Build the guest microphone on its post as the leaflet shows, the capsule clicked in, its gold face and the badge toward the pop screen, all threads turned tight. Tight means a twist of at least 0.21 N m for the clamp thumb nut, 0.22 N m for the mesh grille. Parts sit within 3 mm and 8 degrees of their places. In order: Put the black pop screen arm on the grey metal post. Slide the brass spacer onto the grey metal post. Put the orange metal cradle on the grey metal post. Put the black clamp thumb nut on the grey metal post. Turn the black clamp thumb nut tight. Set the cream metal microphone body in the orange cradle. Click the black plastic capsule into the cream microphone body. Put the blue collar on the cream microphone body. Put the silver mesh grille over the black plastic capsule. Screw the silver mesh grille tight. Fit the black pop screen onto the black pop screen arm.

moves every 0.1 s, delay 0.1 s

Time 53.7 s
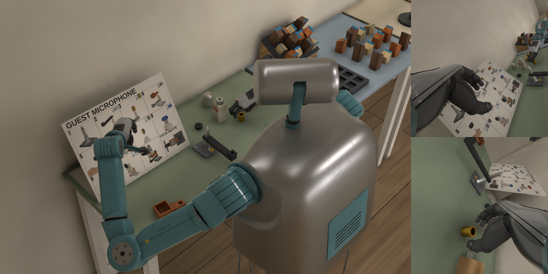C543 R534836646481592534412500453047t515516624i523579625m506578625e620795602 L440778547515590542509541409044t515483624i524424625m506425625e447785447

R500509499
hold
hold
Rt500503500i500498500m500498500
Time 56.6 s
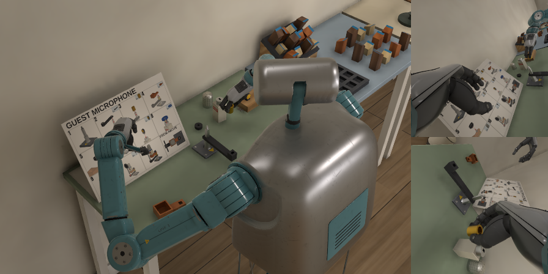C543 R520814630477592532418500443019t516530624i524565625m507564624e613792607 L440778547515590542509541409044t515483624i524424625m506425625e447785447

R467477461500493500500
R467481461500494500500
R468486462499494500500
R474498469499495500500
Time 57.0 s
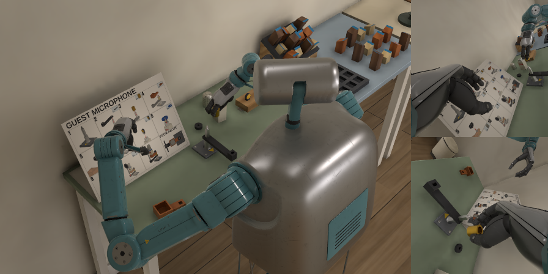C543 R506805613475592529424500435019t516530624i524565625m507564624e599792609 L440778547515590542509541409044t515483624i524424625m506425625e447785447

R483509480499496500500
R492512491
R498510497
hold
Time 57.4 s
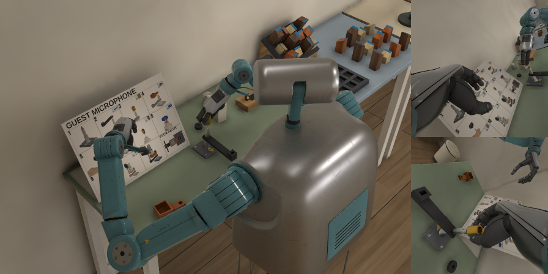C543 R500808606474593527427499432019t516530624i524565625m507564624e591793607 L440778547515590542509541409044t515483624i524424625m506425625e447785447

hold
hold
R500500500
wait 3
R500500500500500499500
R500500500499500497500
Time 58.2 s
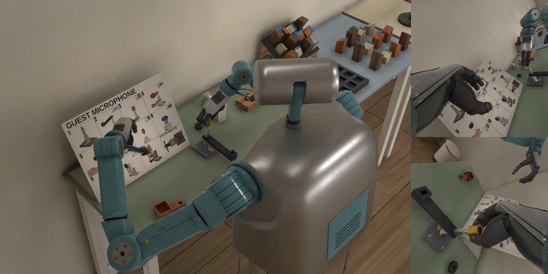C543 R500809606474593527427499432019t516530624i524565625m507564624e592794607 L440778547515590542509541409044t515483624i524424625m506425625e447785447

R499501501498500497500
R499504500
R500506500
R500506500
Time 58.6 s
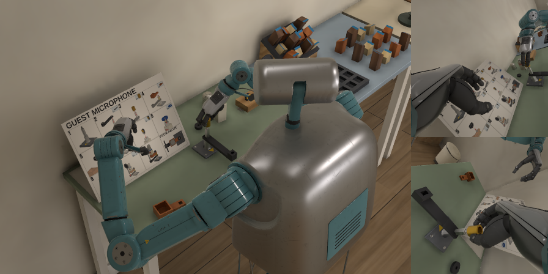C543 R500810606477594525427500432019t516530624i524565625m507564624e590793607 L440778547515590542509541409044t515483624i524424625m506425625e447785447

R500506500
R500506500
R500506500
R500505500
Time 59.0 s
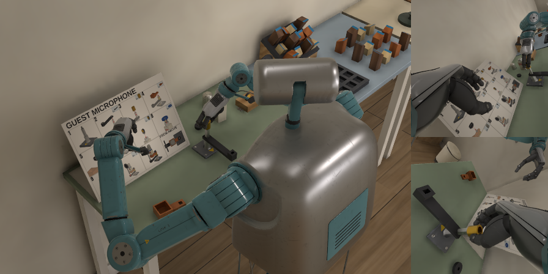C543 R500813606477594525427500432019t516530624i524565625m507564624e591794606 L440778547515590542509541409044t515483624i524424625m506425625e447785447

R500505500
R500506500
R501506500
R501506500
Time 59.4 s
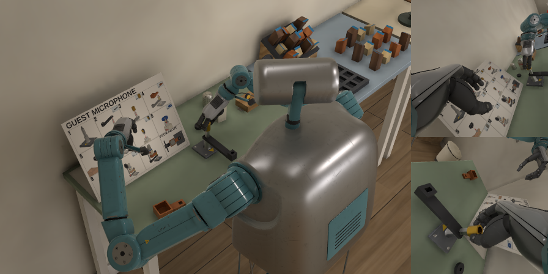C543 R500815606477594525427500432019t516530624i524565625m507564624e591795605 L440778547515590542509541409044t515483624i524424625m506425625e447785447

R500505500
R500505500
R500506500
R500506500
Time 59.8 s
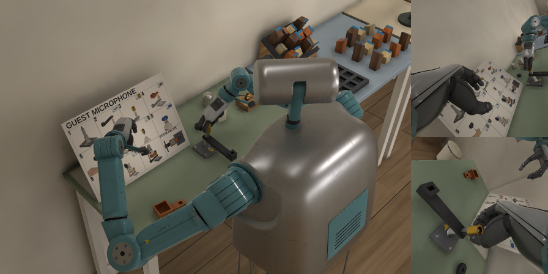C543 R500818606477594525427500432019t516530624i524565625m507564624e592796605 L440778547515590542509541409044t515483624i524424625m506425625e447785447

R500506500
R500505500
R500505500
R500506500
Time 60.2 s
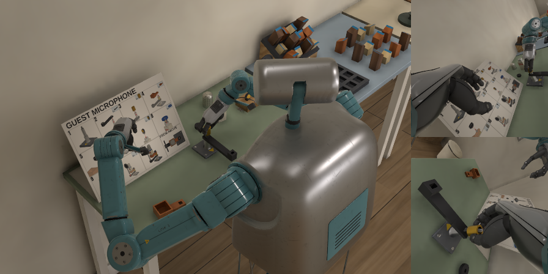C543 R500820606477594525427500432019t516530624i524565625m507564624e593797604 L440778547515590542509541409044t515483624i524424625m506425625e447785447

R500506499
R500505499
R500505500
R500506500
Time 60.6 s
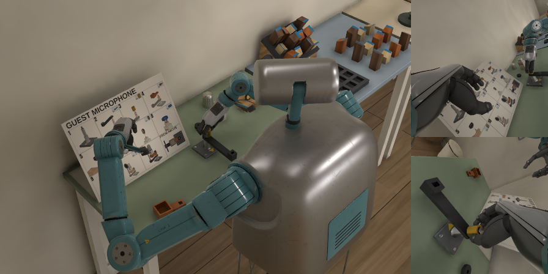C543 R500823606477594525427500432019t516530624i524565625m507564624e593798604 L440778547515590542509541409044t515483624i524424625m506425625e447785447

R500505500
R500503500
hold
hold
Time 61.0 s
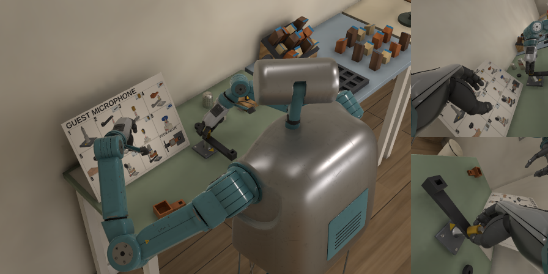C543 R500824606476594525427500432019t516530624i524565625m507564624e594799603 L441778547515590542509541409044t515483624i524424625m506425625e447785447

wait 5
R500500500t501512496i499494498m499495498
Rt500504499i500498499m500498499
Rt500499500i500501500m500501500
Rt500499500
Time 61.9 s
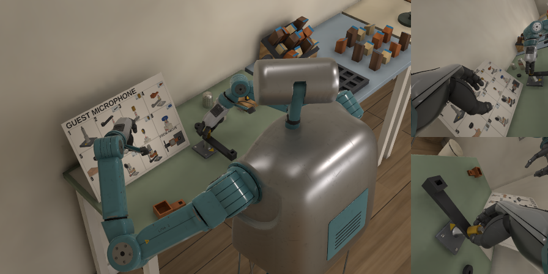C543 R500824606477594525427500432020t516530624i524565625m506565624e594799603 L440778547515590542509541409044t515483624i524424625m506425625e447785447

Rt500498500i500502500m500502500
Rt500498500i500503500m500503500
Rt500494500i500506500m500506500
Rt500493500i500506500m500506500
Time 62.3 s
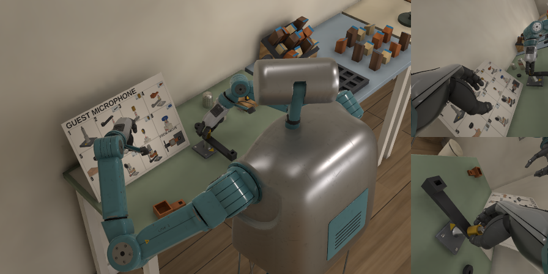C543 R500824606477594525427500432025t515527624i524568625m506568624e594799603 L440778547515590542509541409044t515483624i524424625m506425625e447785447

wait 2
Rm500501500
Rm500501501
hold
Ri499500500
hold
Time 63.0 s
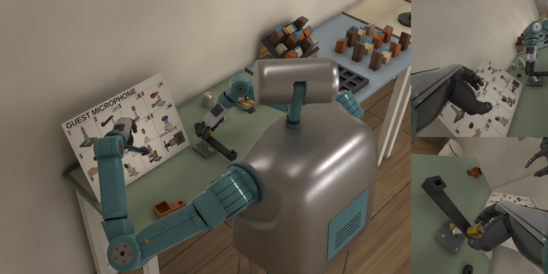C543 R500824606477594525427500432037t515521624i524573625m507574625e594799603 L440778547515590542509541409044t515483624i524424625m506425625e447785447

hold
R500490500 L502503499499505500500
R500480500t500496501i500503501m500503500 L505506499498510501500
R500473501499501500500t500493501i500506501m500506500 L507508499498514501500
R502470502498502501500t500494500i500505500m500505500 L508510498498516501500
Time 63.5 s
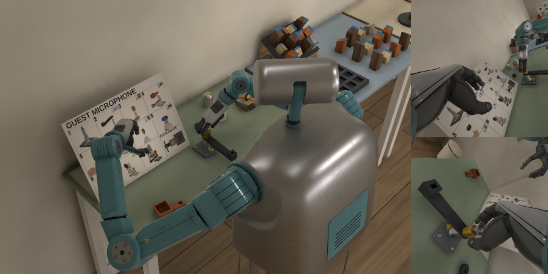C543 R500819606477594525427500432041t515519624i524575626m507575626e593797604 L442779546518591539500539408044t515483624i524424625m506425625e447785448

R513468506496506503500 L509511498498518502500
R526468511494511505500e524497504 L510511498497519502500
R538475517492514506500 L510511498497519502500
R546484521491514507500 L510511498497519502500
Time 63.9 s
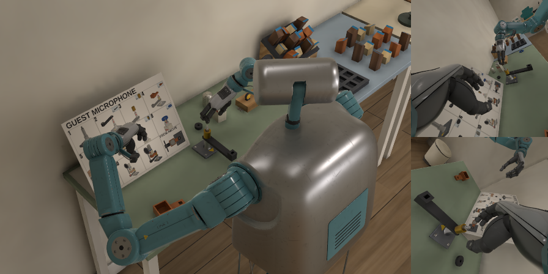C543 R507806609474594522420492441049t515514624i524579625m507579626e597794607 L446784545525592530475536410044t515483624i524424625m506425625e446786452

R550491523492514508500 L510511498497519502500
R551495523493514508500 L510511498498519502500
R549499522493514508500e558497479 L509511498498519503500
R545501520494513508500e550499475 L509512498498519503500
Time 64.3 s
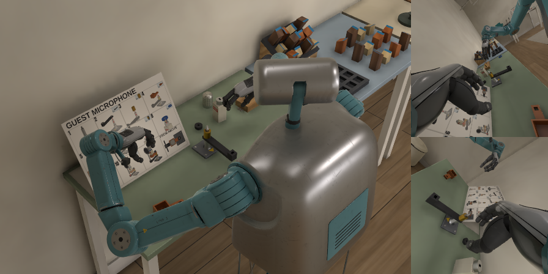C543 R528802618467593517411476461049t515514624i524579625m507579626e622793603 L450789544529594519449532420044t515483624i524424625m506425625e446786459

R535502516496510506500 L509512498498518503500
R524502511498507504500 L510512498498518503500
R512502506 L510511498499519503500
R504501502 L510511498499519503500
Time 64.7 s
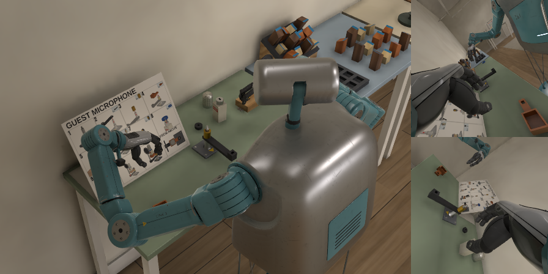C543 R541802624461591517410466474050t515514624i524579625m507579626e638793594 L454794542528595509428527436044t515483624i524424625m506425625e445786466

L509512498499519504500
L509512498499518504500e496492511
R500500500499500500500 L510512498499518503500e493486507
L510512498500519503500e493484506
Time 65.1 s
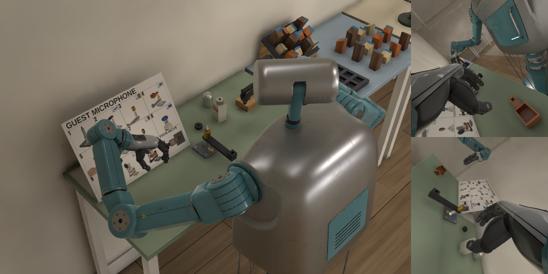C543 R542802624462591517409466474050t515514624i524579625m507579626e639793593 L458799541525597501412523458044t515483624i524424625m506425625e445785472

R500500500 L510512498500519503500e496488509
L509512498501518503500e497491510
L509512498501518503500e497490509
L510512498501519503500e496488510
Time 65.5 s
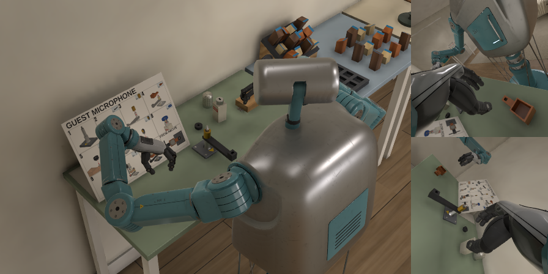C543 R542802624461591516409466475050t515514624i524579625m507579626e639793593 L462804540520598496403519484044t515483624i524424625m506425625e443780475

L510512498501519503500e497487510
L509512497501519503500e499491510
L509512497502518503500e499491510
L509513498502518503500e499490510
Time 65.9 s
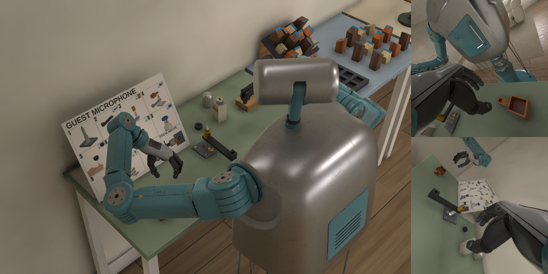C543 R542802624461591516409466475050t515514624i524579625m507579626e639793593 L466810539514599493402514512044t515483624i524424625m506425625e442775480

L509513498502519503500e499490511
L509513498502519503500e500491512
L508513497502518503500e501493511
L508513497502518502500e502496511
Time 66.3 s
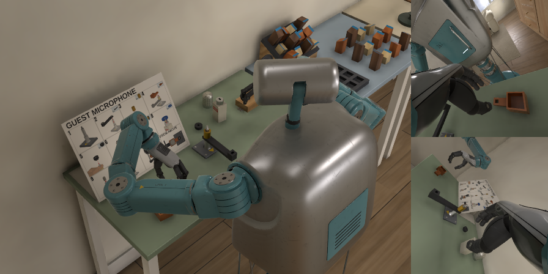C543 R542802624461591516409466475050t515514624i524579625m507579626e639794593 L469815538507599493408510539044t515483624i524424625m506425625e442771484

L508513497503519502500e502495511
L507514498503519502500e502496510
L507514498503519502500e503496511
L507514498503518501500e502495511
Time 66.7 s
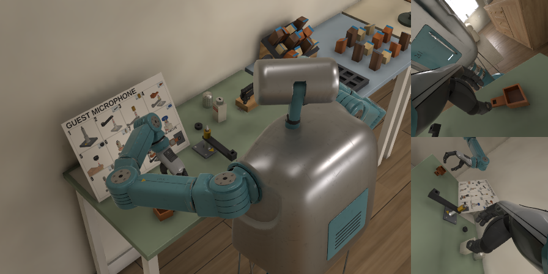C543 R542802624461591516409466475050t515514624i524579625m507579626e639793593 L472821537503600495422505563044t515483624i524424625m506425625e443769489

L505514498503518501500e502496510
L504514498503518501500
L502515499502514501500
L501515499501510501500
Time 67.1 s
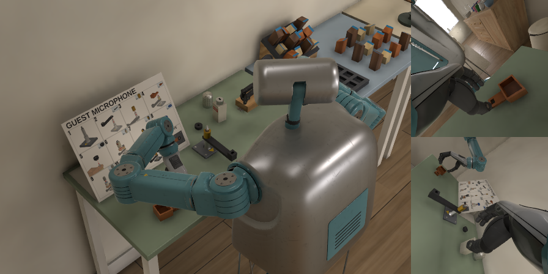C543 R542802624461591516409466475050t515514624i524579625m507579626e639794593 L474827536501600499441501581044t515483624i524424625m506425625e444768492

L500513499
L500509500
L500505500
hold
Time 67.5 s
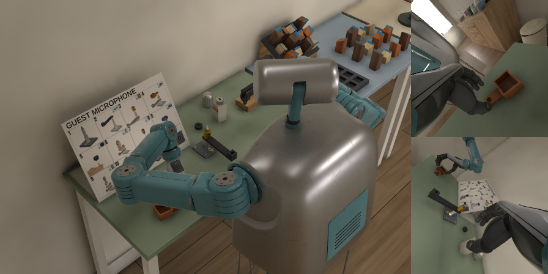C543 R542802624461591516409466475050t515514624i524579625m507579626e639794593 L474832536500600500447500585044t515483624i524424625m506425625e445770494

hold
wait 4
L500507501
L500514501501500499500
L500518500
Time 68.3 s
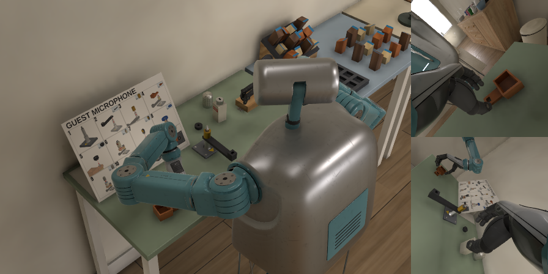C543 R542802624461591516409466475050t515514624i524579625m507579626e639794593 L474833536500600500446500584044t515483624i524424625m506425625e445771494

L499517500
L500516500
L500513500
L500507500
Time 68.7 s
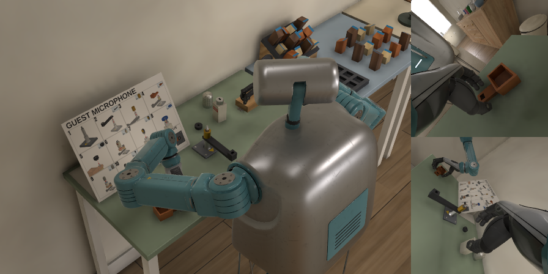C543 R542802624461591516409466475050t515514624i524579625m507579626e639794593 L474841536501600500446500584044t515483624i524424625m506425625e447775494

hold
hold
Lt500497500i500503500m500503500
Lt500491500i500509500m500508500
Lt500488500i500512500m500512500
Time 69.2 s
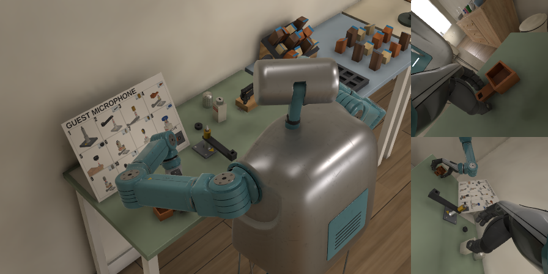C543 R542802624461591516409466475050t515514624i524579625m507579626e639794593 L474842536501600500446500584042t515482624i524424625m506426625e447775494

Lt500488500i500513500m500511500
Lt500496499i500503499m500502499
Lt501486496i499506498m500506497
Lt502477492i498509496m500510495
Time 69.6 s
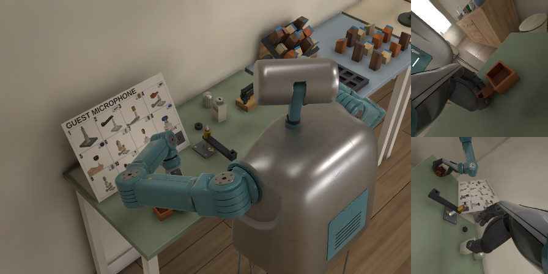C543 R542802624461591516409466475050t515514624i524579625m507579626e639794593 L474842536501600501446500584024t515473625i524434625m506435625e447775494

Lt502476491i498511496m500512495
Lt502477492i498512497
Lm499512495
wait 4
L500492500500498500500
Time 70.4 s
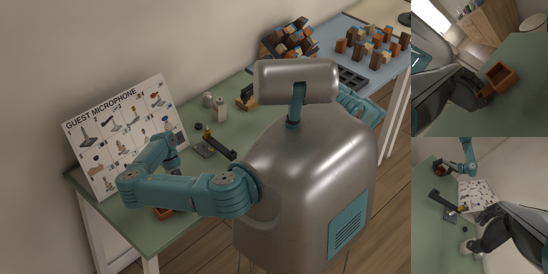C543 R542802624461591516409466475050t515514624i524579625m507579626e639794593 L474842536501600500446500584020t515471624i523435625m506436625e447775494

L501483501500495500500
L502476505500490500500e495488498
L504473510500485500500e496487500
L506473516500482500500e498489503
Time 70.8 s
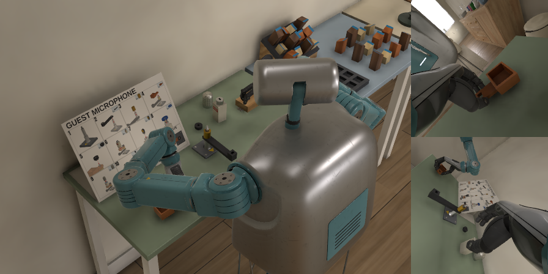C543 R542802624461591516409466475050t515514624i524579625m507579626e639793593 L475836537501600500440500580020t515471624i523435625m506436624e446773493

L507475519499481500500
L508477523499481500500
L509480524499481500500
L510482525500481500500
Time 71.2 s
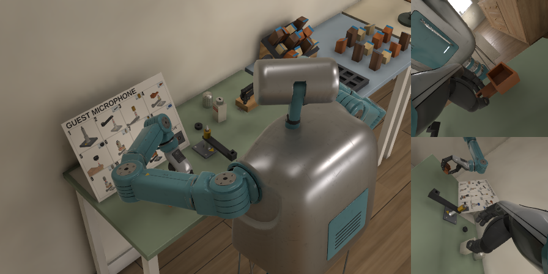C543 R542802624461591516409466475050t515514624i524579625m507579626e639793593 L478826545500600500421500561020t515471624i523435625m506436624e445769495

L510483526500481500500
L510484526500482500500
L510485527500482500500
L510486528500481500500e504492512
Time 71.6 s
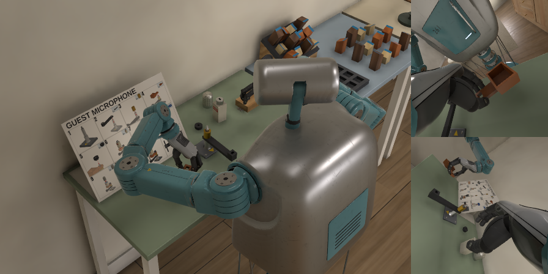C543 R542802624461591516409466475050t515514624i524579625m507579626e639793593 L482818555500600499407500537020t515471624i523435625m506436624e447767500

L510486528500481500500e504491511
L510487528500481500500
L511488529500481500500
L511489529500482500500
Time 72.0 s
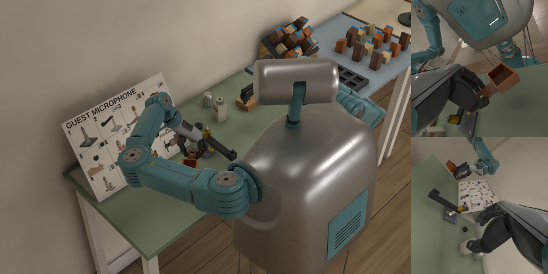C543 R542802624461591516409466475050t515514624i524579625m507579626e639793593 L486813567500600499401500510020t515471624i523435625m506436624e449764505

L511490529500482500500
L511491529500481499500
L511491529500481499500
L511492529500481500500e509492513
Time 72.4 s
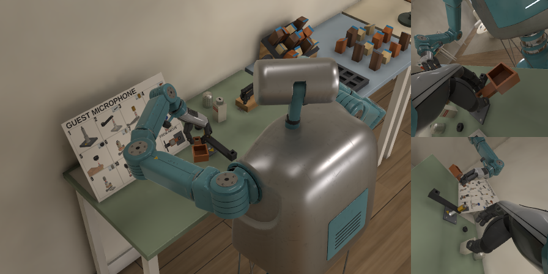C543 R542802624461591516409466475050t515514624i524579625m507579626e639793593 L491808580501600498401501483020t515471624i523435625m506436624e453762511

L511493530500481500500e509491513
L511495530500481500500t501477492m500511496e511493513
L511497530500482500500e512495514
L511499529500482500500e513496514
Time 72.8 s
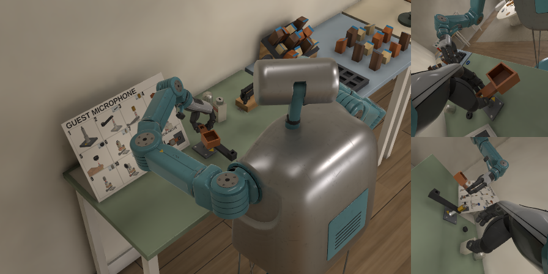C543 R542802624461591516409466475050t515514624i524579625m507579626e639793593 L496806592502600498410501456020t515471624i523435625m506436624e457759516

L510504527500482499500e512498511
L507509520501486499500
L505514511501490500500
L502513505
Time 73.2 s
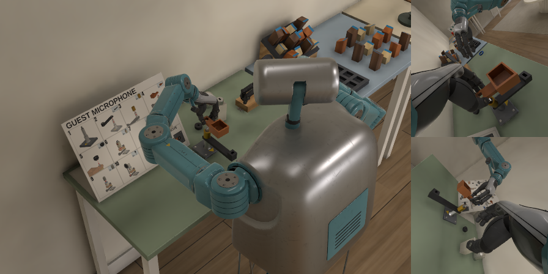C543 R542802624461591516409466475050t515514624i524579625m507579626e639793593 L500807603503600498424501436020t515471624i523435625m506435625e463758521

L500509502
L500505500500500500500
hold
hold
